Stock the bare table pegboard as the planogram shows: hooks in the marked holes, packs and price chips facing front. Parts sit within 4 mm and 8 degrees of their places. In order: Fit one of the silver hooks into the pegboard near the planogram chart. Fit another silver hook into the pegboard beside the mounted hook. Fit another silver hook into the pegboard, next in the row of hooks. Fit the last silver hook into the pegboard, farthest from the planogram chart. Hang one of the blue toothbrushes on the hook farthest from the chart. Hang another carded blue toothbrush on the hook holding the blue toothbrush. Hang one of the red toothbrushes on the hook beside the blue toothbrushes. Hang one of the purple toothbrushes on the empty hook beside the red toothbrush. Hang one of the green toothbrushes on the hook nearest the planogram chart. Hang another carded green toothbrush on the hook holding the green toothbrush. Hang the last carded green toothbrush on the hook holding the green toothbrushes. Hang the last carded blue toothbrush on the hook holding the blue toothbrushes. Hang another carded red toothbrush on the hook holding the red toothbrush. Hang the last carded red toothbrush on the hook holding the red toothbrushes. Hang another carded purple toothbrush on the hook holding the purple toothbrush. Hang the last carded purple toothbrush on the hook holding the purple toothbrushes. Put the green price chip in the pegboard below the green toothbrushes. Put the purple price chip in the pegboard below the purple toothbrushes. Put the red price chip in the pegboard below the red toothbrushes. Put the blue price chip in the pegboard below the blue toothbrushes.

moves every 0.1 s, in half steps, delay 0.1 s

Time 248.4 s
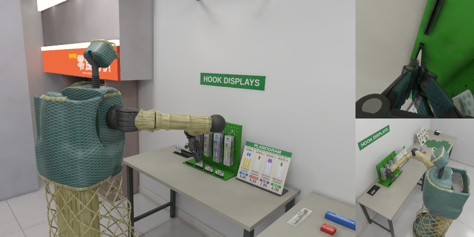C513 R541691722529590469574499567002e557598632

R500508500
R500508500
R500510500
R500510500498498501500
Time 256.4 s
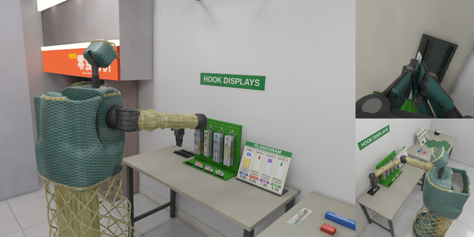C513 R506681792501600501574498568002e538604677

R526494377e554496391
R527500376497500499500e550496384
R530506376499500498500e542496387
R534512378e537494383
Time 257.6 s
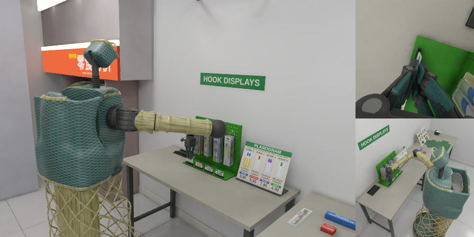C513 R526690739501600501574498567002e557604625

hold
hold
hold
R497498502
hold
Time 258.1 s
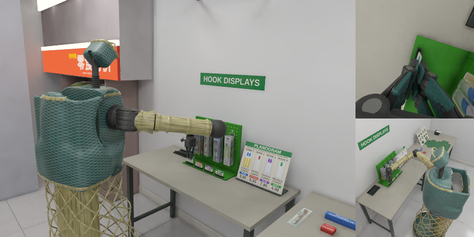C513 R526690739502600501574498567002e557604625

hold
hold
R498500501
R498502501
R498506501
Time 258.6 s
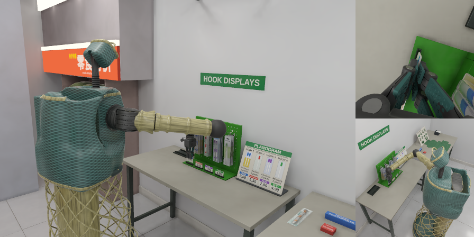C513 R526690739502600501574498567002e557604626

R499508503
R501510502
R500510500
R498508501498500501500
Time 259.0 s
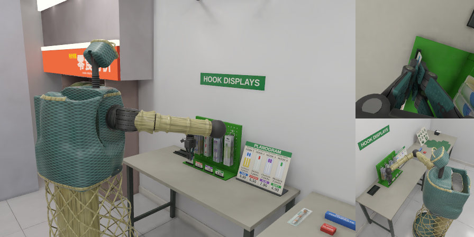C513 R526692739501600501574498567002e557605626

R498508501
R500510500
R500510500
R500508500
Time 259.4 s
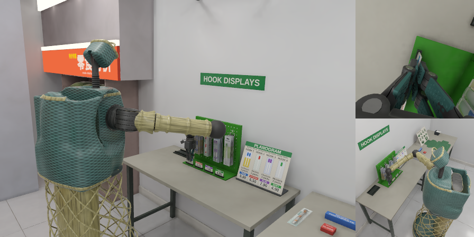C513 R526694739501600500574499567002e557605627

R500506500
R500504500
hold
hold
R500502500500500500518
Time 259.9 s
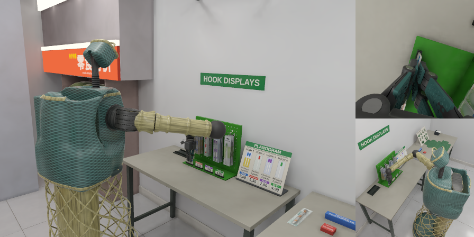C513 R526695739501600501574499567002e557606627

R498502501
hold
R498498501499500498500
R499498498
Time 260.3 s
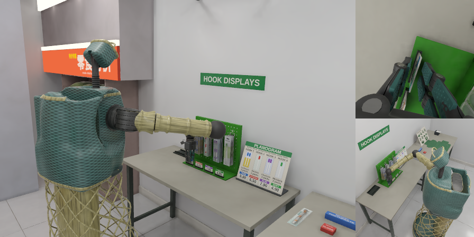C513 R526695739500600501574499567024e557606627

hold
hold
hold
hold
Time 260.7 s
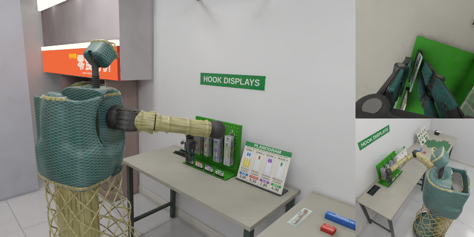C513 R526695739501600500574499567024e557606627

hold
hold
R500488500
R497476499
R487460492
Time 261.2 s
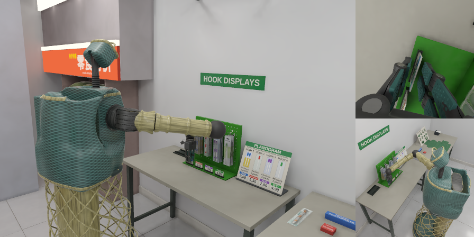C513 R526694739501600500574499567024e557605627

R474448479500500500540e504488478
R456448460500500500540
R439458445500500500540
R425472435498500501520
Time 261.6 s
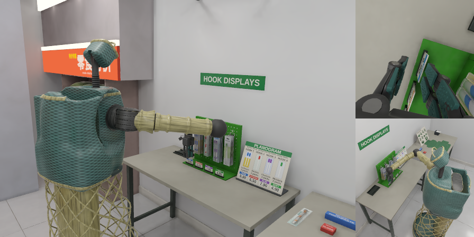C513 R521685734501600501574499567050e558602623

R419480429e504496463
R420488428e503504464
R428492433
R446494452
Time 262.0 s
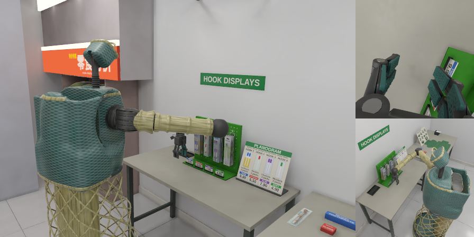C513 R502679718501600501574499567070e559601613

R467496472
R485500488
R495500496
hold
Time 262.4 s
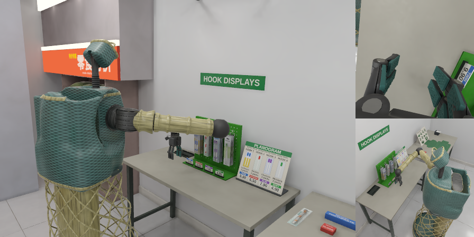C513 R496679712501600500574499567070e559600612

hold
hold
R498500501
hold
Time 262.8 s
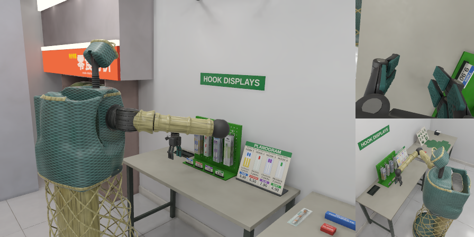C513 R496679712501600500574499567070e559600612

hold
hold
hold
hold
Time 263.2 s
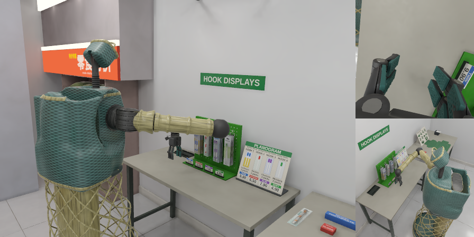C513 R496679712501600500574499567070e559600612

done
